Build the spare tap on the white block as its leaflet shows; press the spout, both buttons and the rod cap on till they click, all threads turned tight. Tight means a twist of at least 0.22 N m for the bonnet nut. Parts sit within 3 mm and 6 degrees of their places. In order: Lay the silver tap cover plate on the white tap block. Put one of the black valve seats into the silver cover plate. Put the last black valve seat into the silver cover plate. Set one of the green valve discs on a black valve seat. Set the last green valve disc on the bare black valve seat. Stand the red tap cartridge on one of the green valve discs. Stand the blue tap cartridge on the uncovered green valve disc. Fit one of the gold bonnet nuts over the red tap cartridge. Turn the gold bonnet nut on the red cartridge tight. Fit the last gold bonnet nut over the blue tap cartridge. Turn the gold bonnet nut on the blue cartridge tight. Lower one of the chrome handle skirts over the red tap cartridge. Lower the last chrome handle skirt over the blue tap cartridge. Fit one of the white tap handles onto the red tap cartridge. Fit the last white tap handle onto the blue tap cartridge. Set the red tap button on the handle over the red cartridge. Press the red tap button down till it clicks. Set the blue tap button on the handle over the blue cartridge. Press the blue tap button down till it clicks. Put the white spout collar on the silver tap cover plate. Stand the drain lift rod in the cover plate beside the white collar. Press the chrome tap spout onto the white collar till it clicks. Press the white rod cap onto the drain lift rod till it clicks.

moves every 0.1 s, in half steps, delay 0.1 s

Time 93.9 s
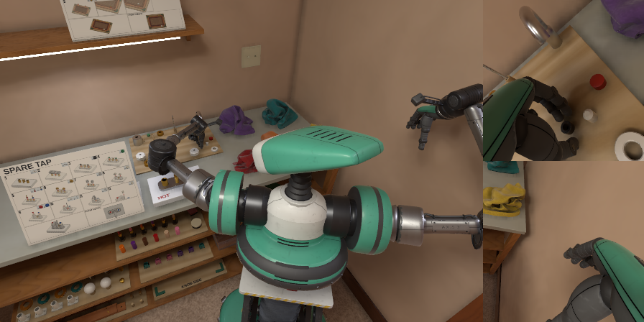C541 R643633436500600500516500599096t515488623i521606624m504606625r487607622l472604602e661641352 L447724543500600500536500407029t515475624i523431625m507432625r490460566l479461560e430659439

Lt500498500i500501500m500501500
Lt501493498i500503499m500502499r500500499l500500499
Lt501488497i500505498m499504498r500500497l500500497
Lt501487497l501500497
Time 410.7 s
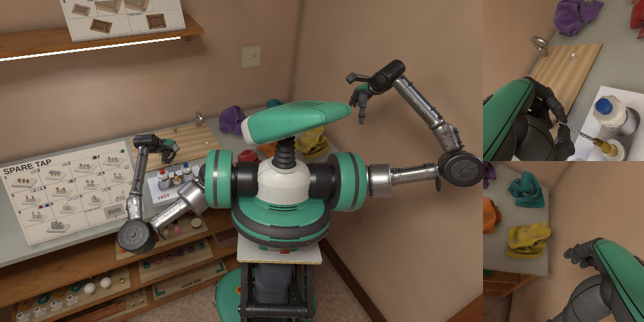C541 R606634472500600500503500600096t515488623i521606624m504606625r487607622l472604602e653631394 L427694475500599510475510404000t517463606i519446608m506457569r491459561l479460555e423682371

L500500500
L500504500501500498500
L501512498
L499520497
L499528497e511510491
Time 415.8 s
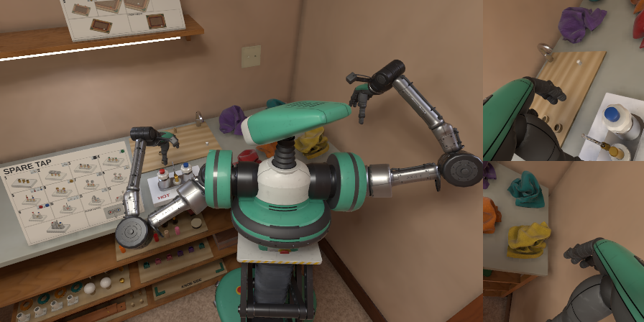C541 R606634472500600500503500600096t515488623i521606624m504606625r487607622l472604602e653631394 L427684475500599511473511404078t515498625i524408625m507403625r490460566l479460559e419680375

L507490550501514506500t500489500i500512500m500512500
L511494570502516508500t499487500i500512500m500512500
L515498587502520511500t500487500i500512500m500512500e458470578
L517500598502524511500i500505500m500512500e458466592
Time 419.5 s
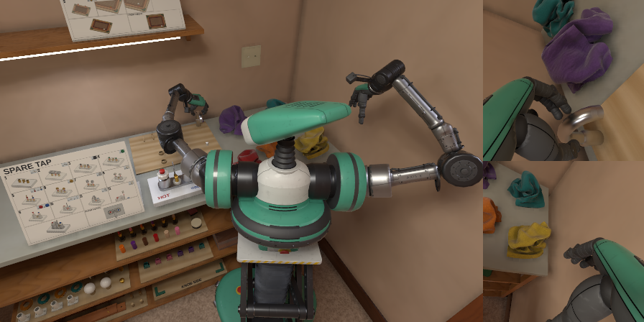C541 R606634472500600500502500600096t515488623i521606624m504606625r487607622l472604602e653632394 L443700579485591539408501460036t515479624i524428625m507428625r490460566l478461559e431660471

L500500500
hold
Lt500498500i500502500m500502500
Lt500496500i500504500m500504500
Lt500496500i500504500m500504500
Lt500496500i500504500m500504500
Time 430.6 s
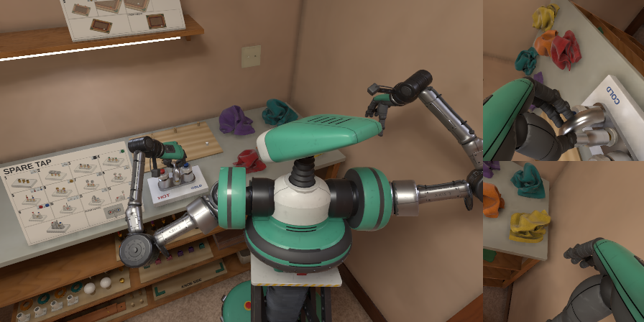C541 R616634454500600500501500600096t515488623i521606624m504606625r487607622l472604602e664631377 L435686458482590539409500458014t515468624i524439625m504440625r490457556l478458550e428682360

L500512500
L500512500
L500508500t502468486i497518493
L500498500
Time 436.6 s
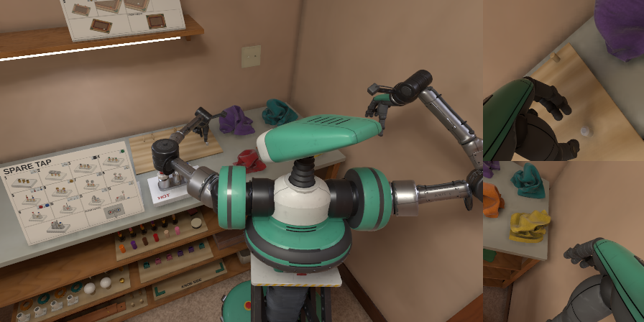C541 R616634454500600500501500600096t515488623i521606624m504606625r487607622l472604602e664631377 L453716546500600500535500406034t515478624i523429626m506429625r490460566l478461560e433660441

L500490500t501497500i500502500m500501500
L503484499500498500500t501486497i500507498m500506498r500500498l501499499
L509484497t500497500i500502500m500502500r500500499l501500500
L518494498500498500500t501490498i500506499m500505499r500500499l501500499
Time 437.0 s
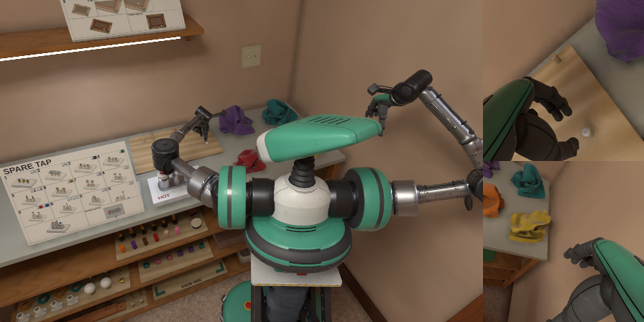C541 R616634454500600500501500600096t515488623i521606624m504606625r487607622l472604602e664631377 L453713546500600500536500407023t515471623i523434625m506433624r490460565l479461559e433659441

L521508498498496499500t500504502i500498501m500499501r500500501l500500501
L516516499
L506512499
L501506498
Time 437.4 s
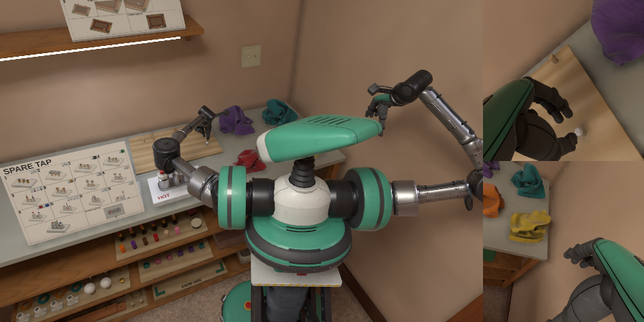C541 R616634454500600500501500600096t515488623i521606624m504606625r487607622l472604602e664631377 L457714545500600500538500407023t515471624i523434625m506433625r490460566l479461559e434660442

hold
hold
hold
L499506502
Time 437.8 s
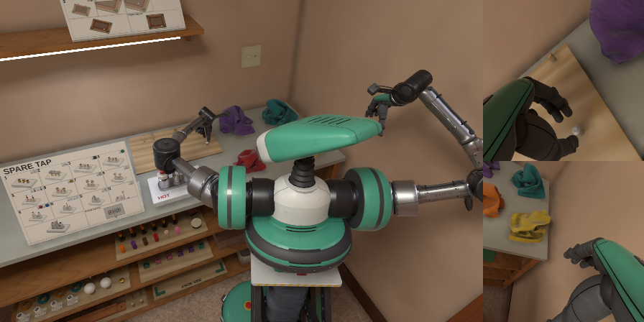C541 R616634454500600500501500600096t515488623i521606624m504606625r487607622l472604602e664631377 L457715545500600500538500407026t515473625i523433625m506432625r490460566l479461560e434660442

L499514502
L498522499502500501500
L498528499
L500528500
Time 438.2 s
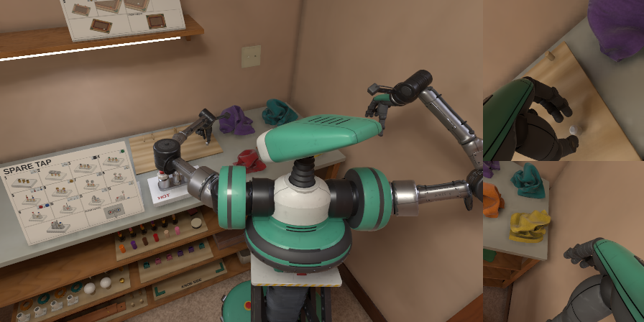C541 R616634454500600500501500600096t515488623i521606624m504606625r487607622l472604602e664631377 L456719545500600500538500407026t515473625i523433625m506432625r490460566l479461560e434662442

L500522500
L501514498
L500510500
L500504500
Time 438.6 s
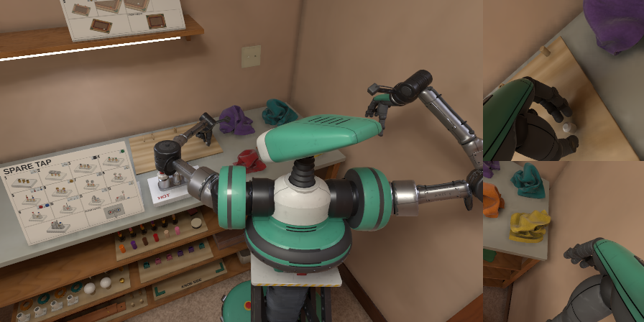C541 R616634454500600500501500600096t515488623i521606624m504606625r487607622l472604602e664631377 L457723545500600500538500407026t515473625i523433625m506432625r490460566l479461560e434663443

hold
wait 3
Lt500496500i500503500m500502500
Lt500494500i500505500m500504500
Lt500494500i500505500m500504500
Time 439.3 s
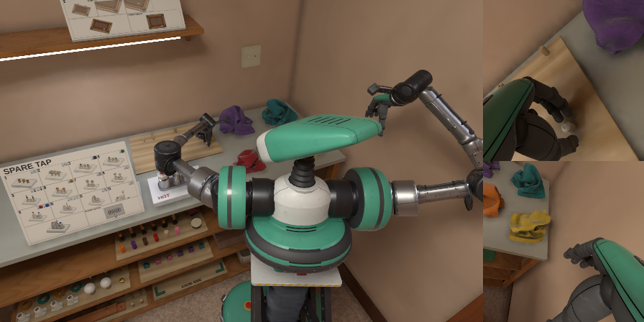C541 R616634454500600500501500600096t515488623i521606624m504606625r487607622l472604602e664631377 L457723545500600500538500407023t515471625i523434626m506433625r490460566l479461560e434663443

Lt500494500i500505500m500504500
Lt500495500i500505500m500504500
Lt500495500i500505500m500504501
Lt499495500i500506500m500504501
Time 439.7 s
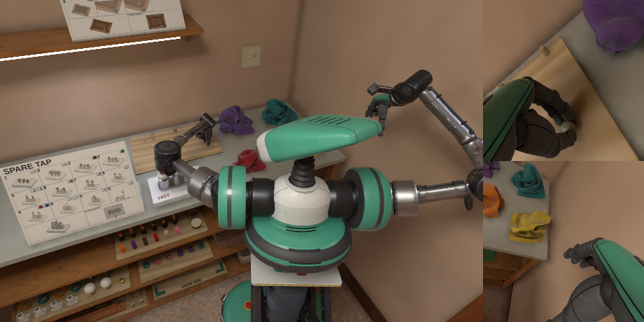C541 R616634454500600500501500600096t515488623i521606624m504606625r487607622l472604602e664631377 L457723545500600500538500407011t516465625i524440626m506438625r490460566l479461560e434663443

Lt499499500i500506500m500505500
Lt500495498i500502499m500502498
Lt501488496i499504498m500504497r500500497l500500498
Lt502481493i499505497m500506496l501500497
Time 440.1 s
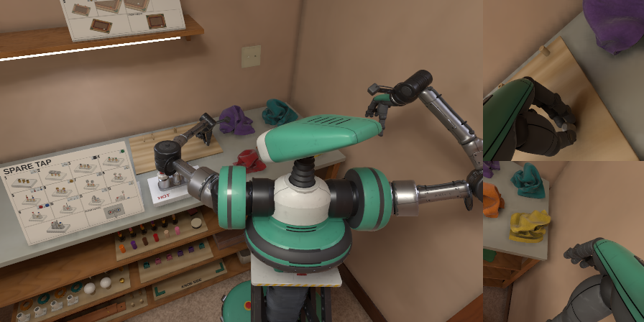C541 R616634454500600500501500600096t515488623i521606624m504606625r487607622l472604602e664631377 L456723545500600500538500407007t515463625i524443626m506440625r490460566l479461560e434663443

Li498506497r500500497
Li498507497m500509496r500500497l501499497
Lr500500497
L500498500l500500498
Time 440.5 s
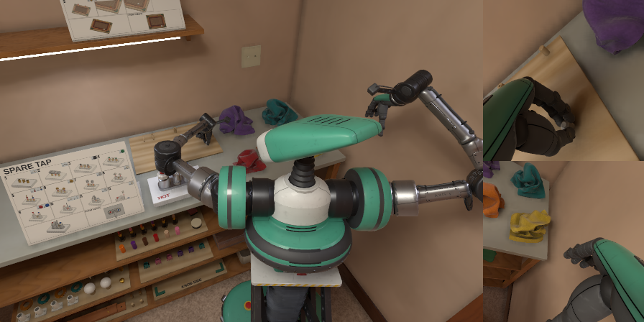C541 R616634454500600500501500600096t515488623i521606624m504606625r487607622l472604602e664631377 L457723545500600500538500407005t515461624i523443625m507440625r490460562l479460556e434663443

L500494500r500500497l500500498
L499486497500502500500
L497474491500506500500
L494466481500510500500r500499497l500499498
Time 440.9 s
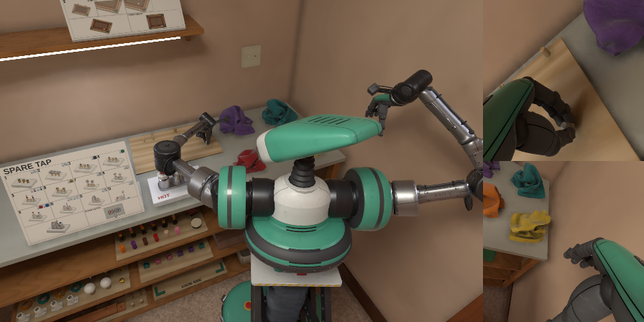C541 R616634454500600500501500600096t515488623i521606624m504606625r487607622l472604602e664631377 L456721544500600500536501407005t515461624i523443625m507440625r490460559l479460554e433662442

L486462464500516500500
L477460445500522500500e459486443
L469456425498528499500r500499499l500499499e451486423
L465452413498532499500
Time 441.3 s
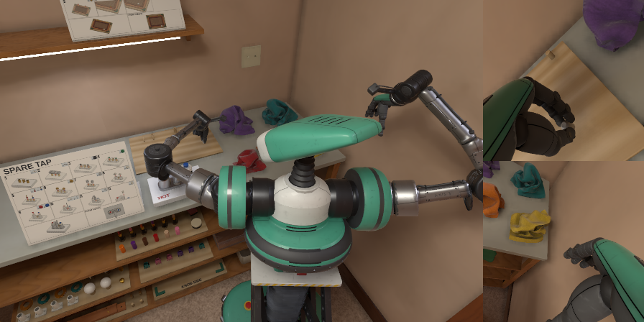C541 R616634454500600500501500600096t515488623i521606624m504606625r487607622l472604602e664631377 L452712534499600501523501403005t515461624i523443625m507440625r490459557l478459552e425660430

L463450406498534499500
L460444402500536500500r499498499
L460446400498536499500
L459448397498536499500
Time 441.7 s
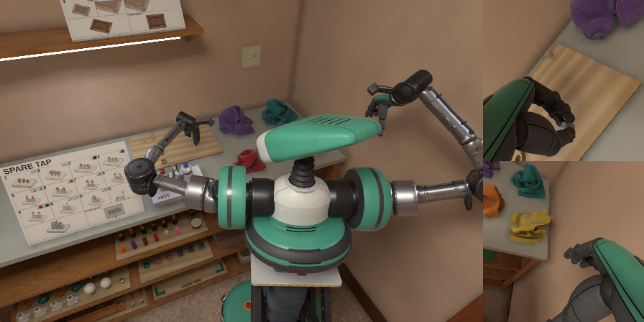C541 R616634454500600500501500600096t515488623i521606624m504606625r487607622l472604602e664631377 L444702515499600501499501400005t515461624i523443625m507440625r490457556l478458551e417661409

L459450397498536499500
L459452397498536499500
L459454397498538499500
L459456397498536499500
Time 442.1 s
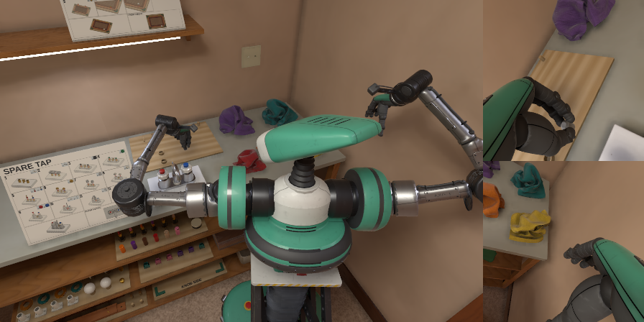C541 R616634454500600500501500600096t515488623i521606624m504606625r487607622l472604602e664631377 L436692494499600501474501403005t515461624i523443625m507440625r489457556l478458551e416664390

L463460406498532499500e506522439
L468464420498528499500e507522454
L474474436498524499500e507518468
L478482451498518499500e506512477
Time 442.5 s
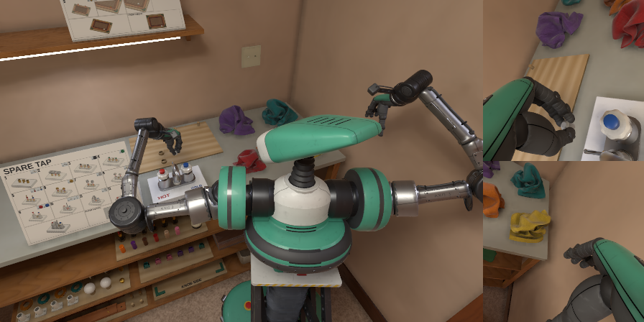C541 R616634454500600500501500600096t515488623i521606624m504606625r487607622l472604602e664631377 L429685477500600502455501410005t515461624i523443625m507440625r489457556l478458551e418668379

L484496470498512499500
L493504485497508501500
L499506494
hold
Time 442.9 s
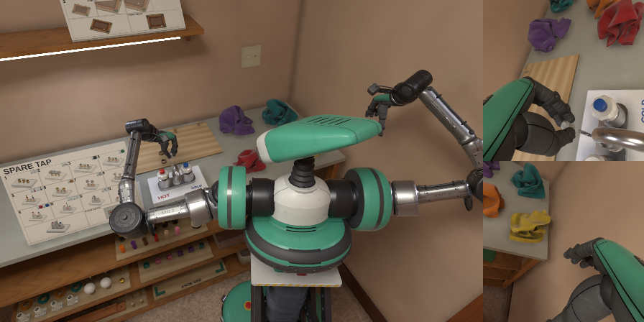C541 R616634454500600500501500600096t515488623i521606624m504606625r487607622l472604602e664631377 L427685473499600501450500413005t515461624i523443625m507440625r489457556l478458551e418670377

L500500500
Lt502485495m499510496
L500500500
R500500500 L501504498503500499500
L501510498504500501500
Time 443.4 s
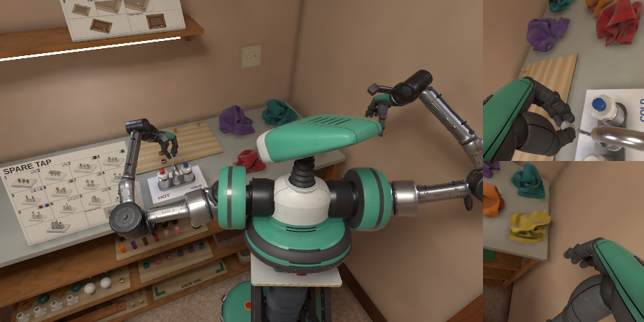C541 R616634454500600500501500600096t515488623i521606624m504606625r487607622l472604602e664631377 L427685473499600501450500413005t516462624i523443625m506440625r489457556l478458551e418670376

L499512497506500502500
L499512497506500502500
L499512497
L501512498503500499500
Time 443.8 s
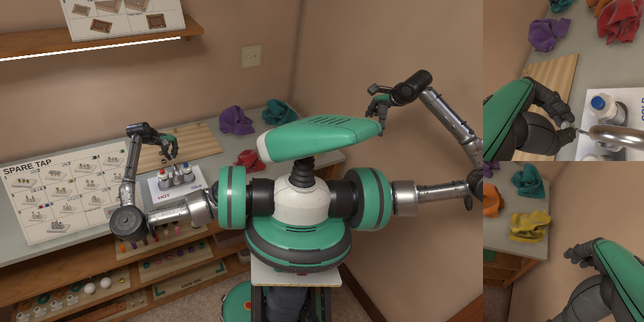C541 R616634454500600500501500600096t515488623i521606624m504606625r487607622l472604602e664631377 L427688473499600504450503414005t516462625i523443625m506440625r489457556l478458551e419671373

L500512500
L500512500
L500510500
L500510500
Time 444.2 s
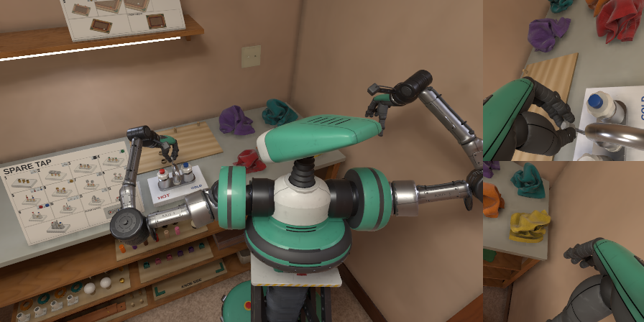C541 R616634454500600500501500600096t515488623i521606624m504606625r487607622l472604602e664632377 L427690473499600505450504414005t516462625i523443625m506440625r489457556l478458551e420671372

L500512500
L500512500
L500508500
hold
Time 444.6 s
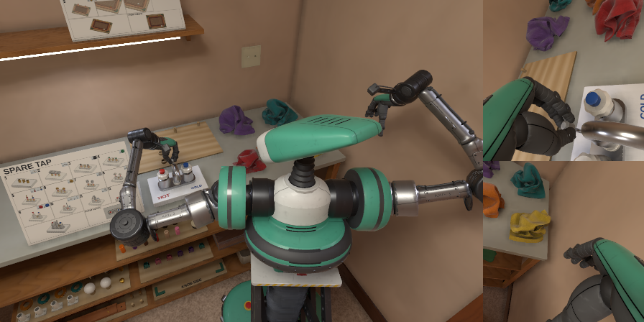C541 R616634454500600500501500600096t515488623i521606624m504606625r487607622l472604602e664631377 L427692473499600505450504414005t516462624i523443625m506440625r489457556l478458551e420671372

L500504500
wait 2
L500506500
L500510500
L498514499
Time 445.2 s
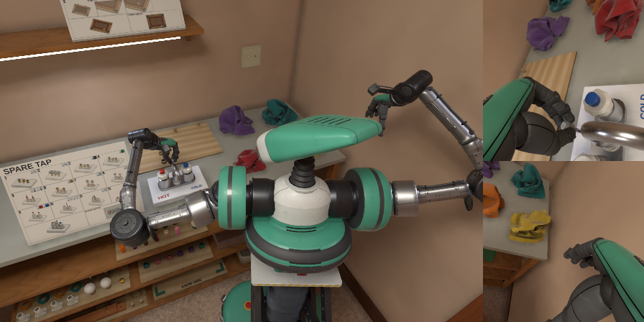C541 R616634454500600500501500600096t515488623i521606624m504606625r487607622l472604602e664632377 L427692473499600506450504414005t516462624i523443625m506440625r489457556l478458551e420671371

L498518499
L497520501
L497520501
L497520501
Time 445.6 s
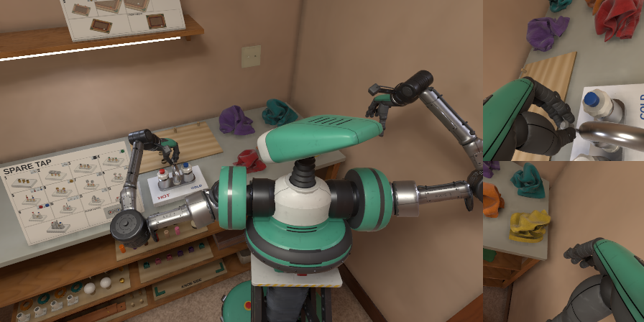C541 R616634454500600500501500600096t515488623i521606624m504606625r487607622l472604602e664631377 L428693473499600506450505414005t516462624i523443625m506441625r489457556l478458551e420671371

Lt501484494i499507498m500507498
L496514499
L496504499
L497500501
hold
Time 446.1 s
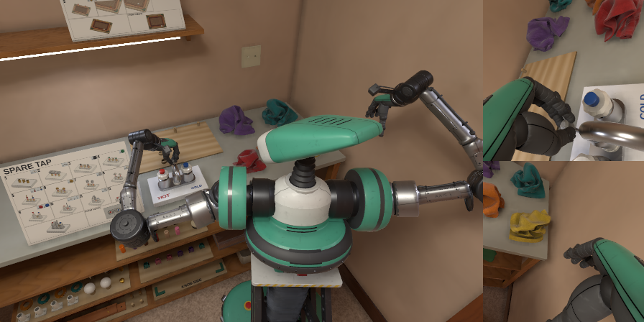C541 R616634454500600500501500600096t515488623i521606624m504606625r487607622l472604602e664632377 L427693473499600506450504414005t516461624i524443625m506440625r489457556l478458551e420671371

hold
hold
L498502499t500489496i499506498m500506497
L498500499t500497499i500502499m500502499
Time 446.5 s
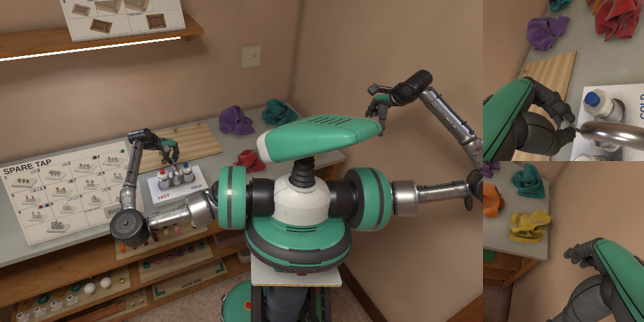C541 R616634454500600500501500600096t515488623i521606624m504606625r487607622l472604602e664631377 L427693473499600506450504414005t516461624i524443625m506440626r489457556l478458551e420671371

L500496500t500501500i500499500m500499500
L500490500t500501500i500498500m500499500
L500474500t500501500i499498500m500498500
L503460502t500502500i500497500m500498500
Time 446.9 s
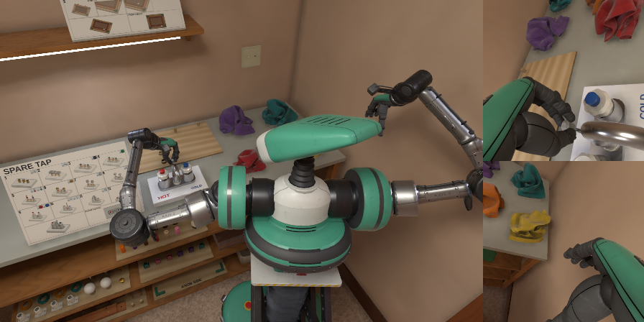C541 R616634454500600500501500600096t515488623i521606624m504606625r487607622l472604602e664632377 L427692473499600505450504414008t516463625i524442625m506438626r489457556l478458551e420671372

L523452509t500508500i500494500m500494500r500501502l500501501e495496525
L546452515497500501500t500513500i500488500m500488500r500502504l501502503e490494532
L569450523496500499500t499515500i500486500m500487500r501503505l501502506
L584448526496500499500i499490500m500492500r500501506l500501504
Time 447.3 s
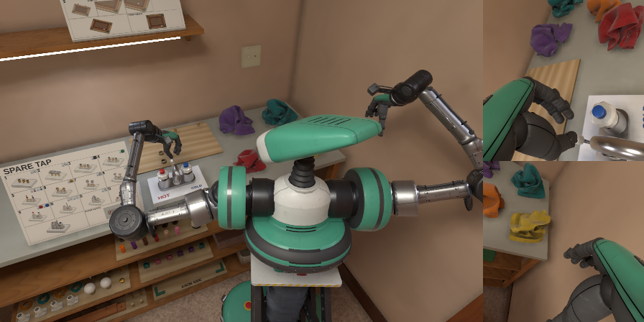C541 R616634454500600500501500600096t515488623i521606624m504606625r487607622l472604602e664631377 L433682475499600504450503413026t516472625i524433625m506430626r490458558l478460553e418669378

L596448530m500498500r500500504l500500502
L601450530497500498500i500499500r500499503l500500502
L592456529497500498500r500500502
L580464526r500500502
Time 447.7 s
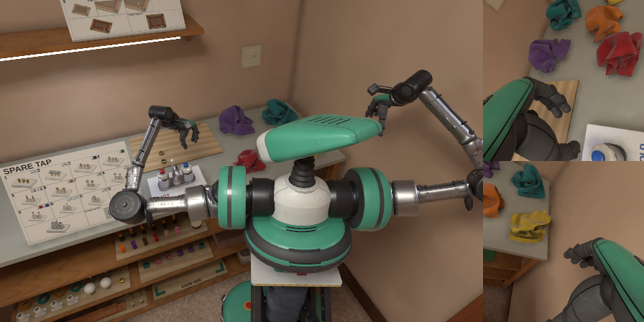C541 R616634454500600500501500600096t515488623i521606624m504606625r487607622l472604602e664631377 L453672480500600502450501413040t515480625i524426625m506425626r490459564l478460557e416663391

L563474521498500499500l501500501
L550482515r500501501l501500501
L530494509r500501501
L514506505l500501501
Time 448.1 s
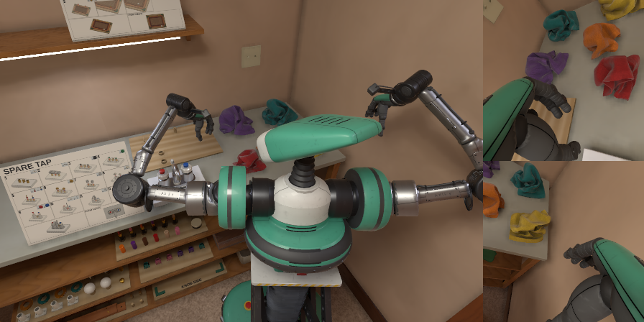C541 R616634454500600500501500600096t515488623i521606624m504606625r487607622l472604602e664631377 L464667484500600500450500413040t515481625i524426625m506425626r490459565l479460559e416660399

hold
L500504500
hold
hold
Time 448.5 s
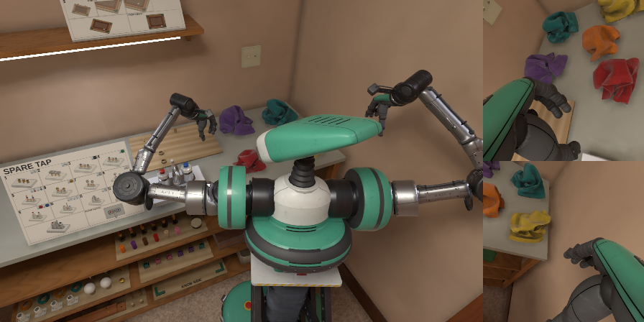C541 R616634454500600500501500600096t515488623i521606624m504606625r487607622l472604602e664631377 L466668485500600501450501413040t515481625i524426625m506425626r490460566l478461559e416660400

hold
hold
hold
hold
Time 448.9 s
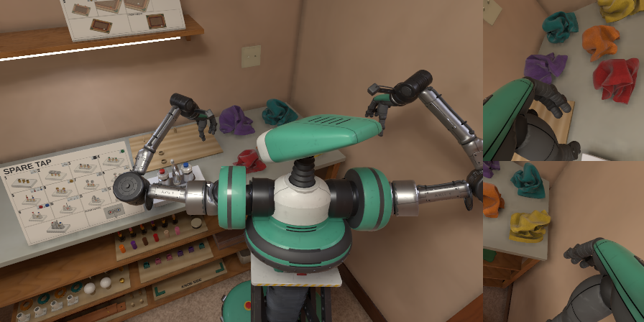C541 R616634454500600500501500600096t515488623i521606624m504606625r487607622l472604602e664631377 L466668485500600501450501413040t515481625i524426625m506425626r490460566l478461559e416660400

hold
hold
hold
hold
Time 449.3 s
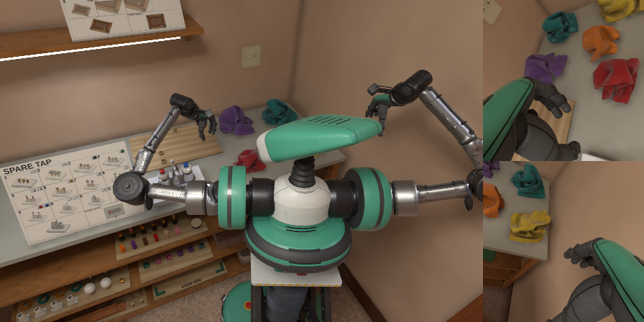C541 R616634454500600500501500600096t515488623i521606624m504606625r487607622l472604602e664631377 L466668485500600501450501413040t515481625i524426625m506425626r490460566l478461559e416660400

done
